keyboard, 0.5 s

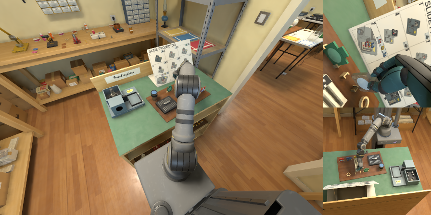R 129 544 711, 28 94 21, -59 0 81, 5, tips 13 30 105, 19 48 106, 5 47 106. Base. Camera 641, 0 79 62, 100 0 0

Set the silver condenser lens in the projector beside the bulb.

> a1 r11 s2 x5
